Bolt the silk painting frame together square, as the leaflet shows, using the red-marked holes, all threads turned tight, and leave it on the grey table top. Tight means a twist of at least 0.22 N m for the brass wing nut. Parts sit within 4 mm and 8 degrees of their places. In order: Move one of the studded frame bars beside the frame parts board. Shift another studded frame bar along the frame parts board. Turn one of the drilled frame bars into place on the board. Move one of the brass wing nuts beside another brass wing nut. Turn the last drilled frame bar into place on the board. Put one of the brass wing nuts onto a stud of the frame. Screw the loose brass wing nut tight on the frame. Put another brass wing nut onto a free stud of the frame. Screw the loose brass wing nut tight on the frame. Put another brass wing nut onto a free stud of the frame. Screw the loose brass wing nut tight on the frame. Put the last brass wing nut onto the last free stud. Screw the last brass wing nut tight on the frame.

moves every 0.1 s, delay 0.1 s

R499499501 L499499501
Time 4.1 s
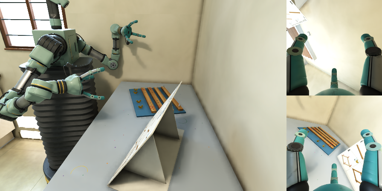C524 R446564433578507562562504422142t500418647i571541647m429541647e341594415 L490515562576507436560527575142t500582647i571459647m429459647e433580600

B501499496
B502495486
B504490473
R499499498 B507485460
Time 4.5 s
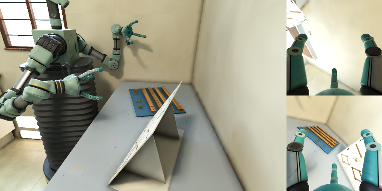C524 R443564429580507559559504419142t500418647i571541647m429541647e338594414 L493515555574507433563528572142t500582647i571459647m429459647e438580595

B509480449
L500499497 B510477439
B511474432
B511472427
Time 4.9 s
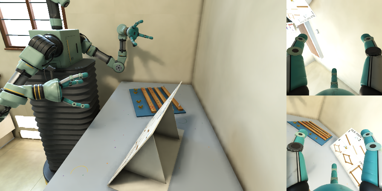C524 R434564409588507546546504411142t500418647i571541647m429541647e329594411 L501516527563507422573528562142t500582647i571459647m429459647e450580578

B511472425
B511472425
B511473428
B510475434
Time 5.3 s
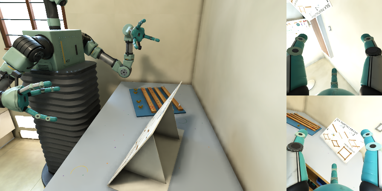C524 R412564383596507526525504403142t500418647i571541647m429541647e311594409 L505515483544507410585527544142t500582647i571459647m429459647e467580545

B509478442
B508482452
B506487464
R500498503 B504492477
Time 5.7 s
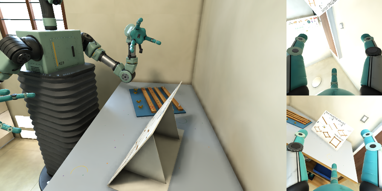C524 R394565368599507510509504401142t500418647i571541647m429541647e297594410 L501515451529507404592527530142t500582647i571459647m429459647e474580517

hold
hold
hold
hold
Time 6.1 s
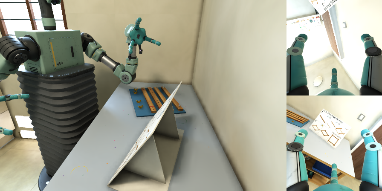C524 R391564366600507507507504400142t500418647i571541647m429541647e294594411 L500515447526507404592528527142t500582647i571459647m429459647e475580510

hold
hold
hold
hold
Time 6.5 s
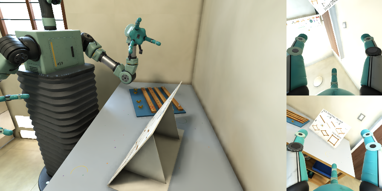C524 R391565366600507507507504400142t500418647i571541647m429541647e294594411 L500515446526507404592527527142t500582647i571459647m429459647e475580510

hold
L499495502t500492500i493504500m507504500
L499492501t500488500i489506500m511506500e506493504
L499492501t500489500i490506500m510506500
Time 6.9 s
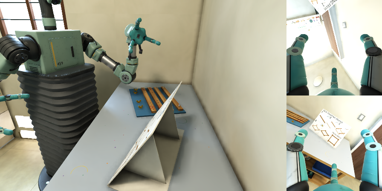C524 R391564366600507507507504400142t500418647i571541647m429541647e294594411 L500515447526507404592527527139t500578647i567461647m433461647e475580510

Lt500491500i491505500m509505500
Lt500494500i490506500m510506500
Lt500495500i490506500m510506500
Lt500495500i491505500m509505500
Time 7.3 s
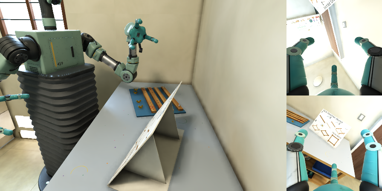C524 R391564366600507507507504400142t500418647i571541647m429541647e294594410 L500513446526507404592527527112t500566647i555469647m446469647e477578511

Lt500493500i490506500m510506500
Lt500492500i490506500m510506500
Lt500492500i490506500m510506500
L499498503t500492500i490506500m510506500
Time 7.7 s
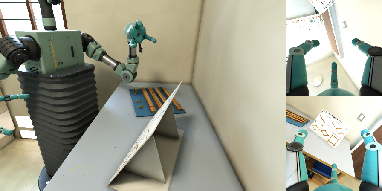C524 R391564366600507507507504400142t500418647i571541647m429541647e294594410 L500513446526507404592527527086t500556647i542476647m458476647e477578511

L499497503t500492500i490506500m510506500
Lt500491500i491505500m509505500
Lt500490500i495503500m505503500
Lt500488500i496502500m504502500
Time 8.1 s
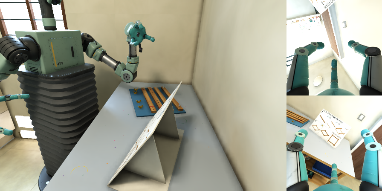C524 R391564366600507507507504400142t500418647i571541647m429541647e294594410 L500513447526507404592527527065t500547647i532481647m468481647e477578511

Lt500488500
Lt500494498i490505497m510505497
Lt500496500i499500500m501500500
hold
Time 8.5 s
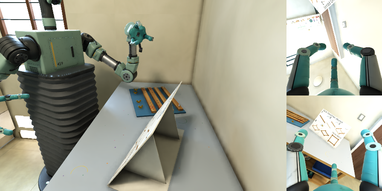C524 R391564366600507507507504400142t500418647i571541647m429541647e294594410 L500513447526507404592527527048t500535646i526485646m474485646e477578511

L500501501502500499500i504498501m496498501
L500505499505500497500
L501510496509501495500e506495514
L502516494513501493500e509492520
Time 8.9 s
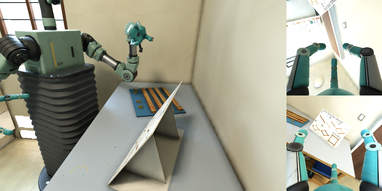C524 R391564366600507507507504400142t500418647i571541647m429541647e294594410 L500514446526510404593525528052t500534647i529483647m471483647e478577512

L504523493517501491500e512489527
L507531494521501489500e513486532
L511539497524501489500e514483538
L516548502528501489500e514481543
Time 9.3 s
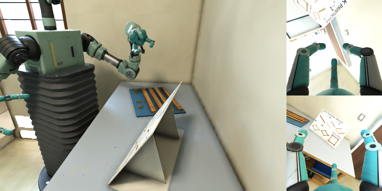C524 R391565366600507507507504400142t500418647i571541647m429541647e294594411 L502523443527526407595509530052t500534647i529483647m471483647e481574520

L520557510531500489500e513478548
L525565520533499490500e511476551
L530571532534499491500e507476554
L533574544535498493500e504473556
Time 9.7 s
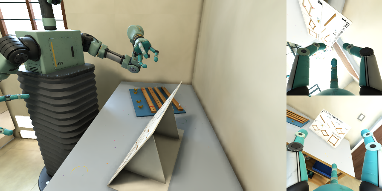C524 R391565366600507507507504400142t500418647i571541647m429541647e294594411 L509543447532553421595487530052t500534647i529483647m471483647e485567535

L535576556535497495500e501472556
L535574567535496497500e498472555
L532571577533495500500e494474553
L528565583531495501500e491475549
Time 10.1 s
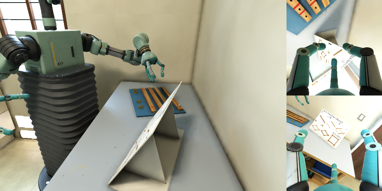C524 R391564366600507507507504400142t500418647i571541647m429541647e294594411 L522572469538579453592470523052t500534647i529483647m471483647e486556558

L523558585528494503500e489477546
L518550584525494503500e488479541
L513543578521494504500e488483534
L508534569518495504500e488487529
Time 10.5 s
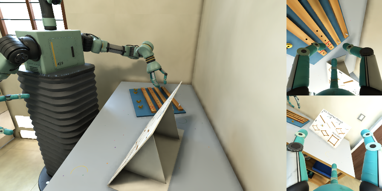C524 R391564366600507507507504400142t500418647i571541647m429541647e294594411 L529589494538590478592466520052t500534647i529483647m471483647e483551570

L504525556514496503500e490490522
L501517541510497502500e493492515
L500510525506498502500
L500504512503499501500
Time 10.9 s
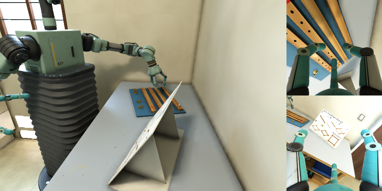C524 R391564366599507507507504400142t500418647i571541647m429541647e294594411 L530598512535593493592467519052t500534647i529483647m471483647e479547578

hold
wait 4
L499498499
hold
L499498499
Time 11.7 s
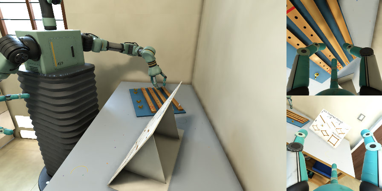C524 R391564366600507507507504400142t500418647i571541647m429541647e294594411 L530599514534594495593467519052t500534647i529483647m471483647e478546579

hold
hold
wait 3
L504509500502500510500
L510519499503500520500
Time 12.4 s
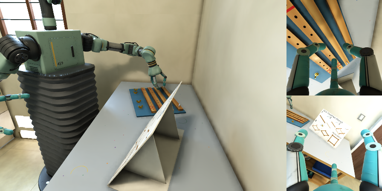C524 R391564366600507507507504400142t500418647i571541647m429541647e294594411 L530599514534594495593467519052t500534647i529483647m471483647e479546579

L514526498504500528500
L514526497503500528500
L509517498502500520500
L504508499
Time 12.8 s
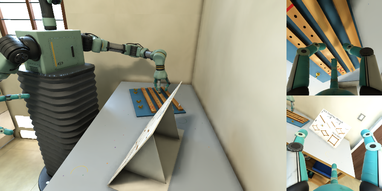C524 R391564366599507507507504400142t500418647i571541647m429541647e295594410 L535608513503600499598497518052t500534647i529483647m471483647e485547565

hold
hold
hold
hold
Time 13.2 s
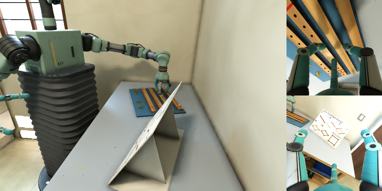C524 R391564366600507507507504400142t500418647i571541647m429541647e294594411 L535609513500600500598500518052t500534647i529483647m471483647e486547564

hold
hold
L499507501
L499515501
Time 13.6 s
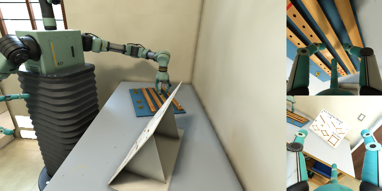C524 R391564366599507507507504400142t500418647i571541647m429541647e294594411 L535609513500600500598500518052t500534647i529483647m471483647e486547564

L499520501
L499519500
L500518500
L499517501
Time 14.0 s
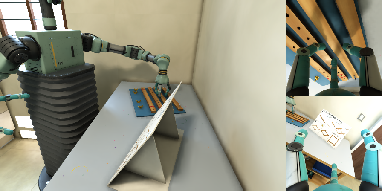C524 R391564366600507507507504400142t500418647i571541647m429541647e294594411 L535615513500600500598500518052t500534647i529483647m471483647e486550563

L499512501
hold
hold
hold
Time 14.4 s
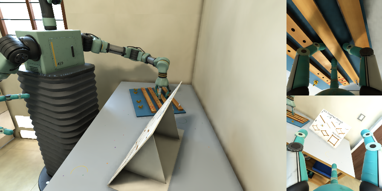C524 R391564366599507507507504400142t500418647i571541647m429541647e294594411 L535620513500600500598500518052t500534647i529483647m471483647e485553563

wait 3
Lt500491500i493504500m507504500
Lt500487500i490506500m510506500
Lt500488500i490506500m510506500
Lt500496498i495503498m505503498
Lt500487492i486510491m514510491
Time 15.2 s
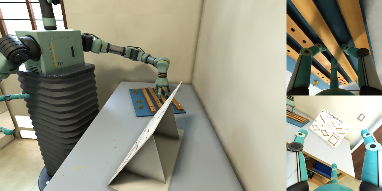C524 R391564366600507507507504400142t500418647i571541647m429541647e294594411 L535619513500600500598500518039t500528648i523485648m477485648e485553563

Lt500478487i477516484m523516484
L499490500t500476488i476516484m524516484
L498475500t500474488i480516487m520516487
L487466496i486515490m514515490
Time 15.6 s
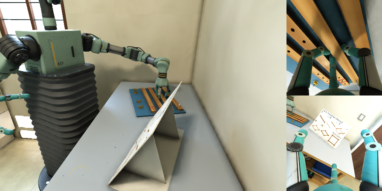C524 R391564366599507507507504400142t500418647i571541647m429541647e294594411 L535619513500600500598500518024t500527646i510487641m490487641e485553563

L468469489
L449478481
L434489475
L426495472
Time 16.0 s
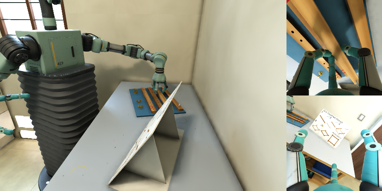C524 R391564366600507507507504400142t500418647i571541647m429541647e294594411 L524610509501600500598499518021t500527646i506487640m494487640e484549568

L422498471
L422499472
L421500471
L422500472
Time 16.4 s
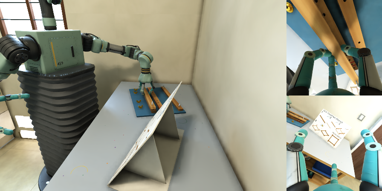C524 R391564366600507507507504400142t500418647i571541647m429541647e294594411 L502609500501600500598499518021t500527646i506487640m494487640e483551568

L424500472500500501500
L433504476
L448513481
L466522488
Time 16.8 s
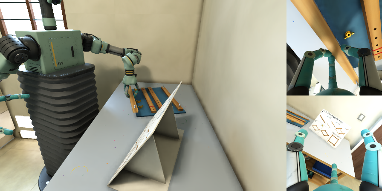C524 R391564366600507507507504400142t500418647i571541647m429541647e294594411 L478610491501600500598499518021t500527646i506487640m494487640e485557560

L483527495
L493526499
L498520501
L499513501
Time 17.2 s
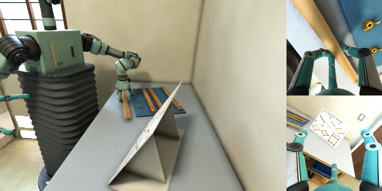C524 R391564366600507507507504400142t500418647i571541647m429541647e294594410 L469618488500600500598500518021t500527646i506487640m494487640e483564556

hold
hold
hold
hold
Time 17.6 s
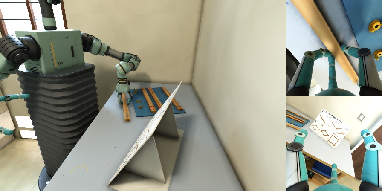C524 R391564366600507507507504400142t500418647i571541647m429541647e294594410 L469622488500600500598500518021t500527646i506487640m494487640e482566557

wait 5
L500499501
hold
hold
hold
Lt500477490i490510493m510510493
Lt500489496i502503500m498503500
Lt500503500i516494505m484494505
Lt500509501i521492506m479492506
Lt500510501i523492506m477492506
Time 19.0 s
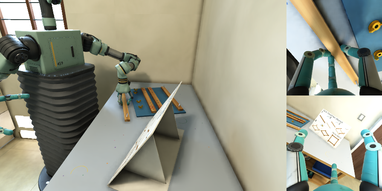C524 R391564366600507507507504400142t500418647i571541647m429541647e294594411 L469622488500600500598500518025t500527646i509485641m491485641e482566557

Li516499503m484499503
Lt500504500i507500501m493500501
Lt500500499i504503500m496503500
L500492501t500499500i502502500m498502500
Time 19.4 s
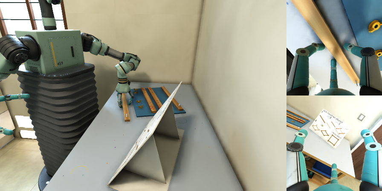C524 R391564366600507507507504400142t500418647i571541647m429541647e294594411 L469622488500600500598500518057t500537647i531481647m469481647e482566557

L500477501i502503500m498503500
L506464503500500499500i500501500m500501500
L516459508500500497500i499500500m501500500
L533465514500500495500i498499500
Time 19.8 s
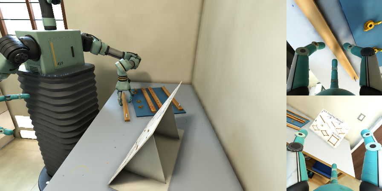C524 R391564366600507507507504400142t500418647i571541647m429541647e294594410 L470616488500600500598500518057t500536647i532483647m468483647e484562557

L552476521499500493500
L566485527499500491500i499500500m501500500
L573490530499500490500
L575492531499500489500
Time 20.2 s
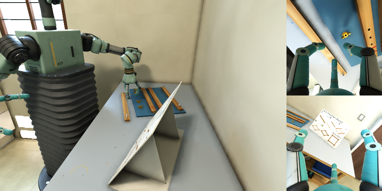C524 R391564366600507507507504400142t500418647i571541647m429541647e294594410 L485607494507600499598493518055t500536647i531482647m469483647e484553564

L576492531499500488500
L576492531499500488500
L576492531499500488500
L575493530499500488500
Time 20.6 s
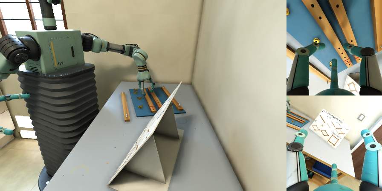C524 R391564366600507507507504400142t500418647i571541647m429541647e294594411 L510605504519598498597482518055t500536647i531482647m469483647e482548573

L575493530499500488500
L568493528499500489500
L558494524499500491500
L541495517499500493500
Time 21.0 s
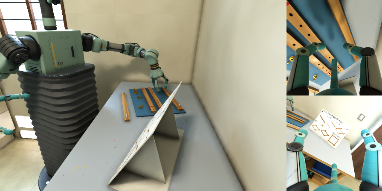C524 R391564366600507507507504400142t500418647i571541647m429541647e294594411 L535603513531595497594470518055t500536647i531482647m469483647e481547575

L522497509
hold
hold
L500498500
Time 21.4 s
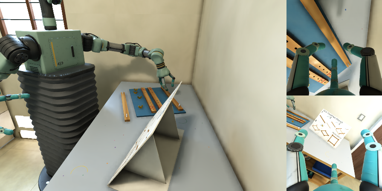C524 R391564366599507507507504400142t500418647i571541647m429541647e294594411 L546602517536593496592465518055t500536647i531482647m469483647e481547575

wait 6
L498498499
hold
hold
L499499500
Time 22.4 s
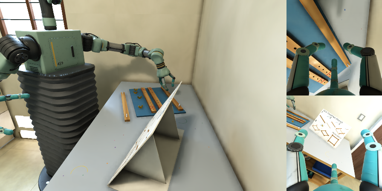C524 R391564366600507507507504400142t500418647i571541647m429541647e294594411 L546602517536593496592465518055t500536647i531482647m469483647e481547575

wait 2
L503506500501500508500
L507514500502500516500
L511520500503500523500
L511523499503500526500
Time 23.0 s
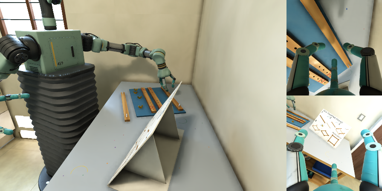C524 R391564366600507507507504400142t500418647i571541647m429541647e294594411 L547604517530595497594471518055t500536647i531482647m469483647e483547571

L508521499502500522500
L505519499501500516500
L502517500500500509500
L500516501500500504500
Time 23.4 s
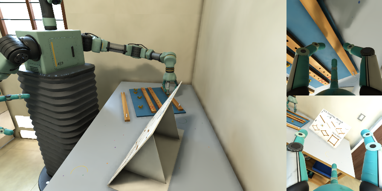C524 R391564366599507507507504400142t500418647i571541647m429541647e294594411 L550613517502600500598498517055t500536647i531482647m469483647e489547554

L499516501
L499516501
L500512500
hold
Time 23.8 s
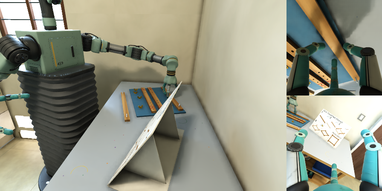C524 R391564366600507507507504400142t500418647i571541647m429541647e294594411 L550618517500600500598500517055t500536647i531482647m469483647e489549552

hold
hold
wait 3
Lt500491500i492504500m508504500
Lt500488500i489506500m511506500
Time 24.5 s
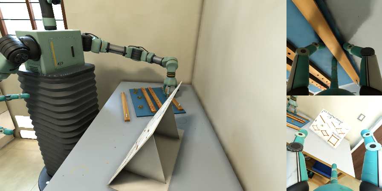C524 R391564366600507507507504400142t500418647i571541647m429541647e294594411 L550620517500600500598500517055t500535647i531482647m469483647e489550551

Lt500487500i489506500m511506500
Lt500499499i498502499m502501499
Lt500490494i489508493m511508493
Lt500481489i479515486m521515486
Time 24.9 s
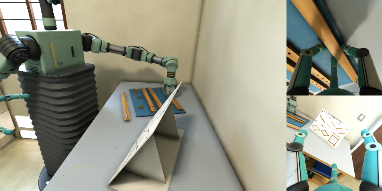C524 R391564366600507507507504400142t500418647i571541647m429541647e294594411 L550619517500600500598500517038t500528648i523485647m478486647e489550551

Lt500476488i476517484m524517484
Lt500476489i483515489m517515489
L497493497t500474489i484515489m516515489
L494485490i487514491m513515491
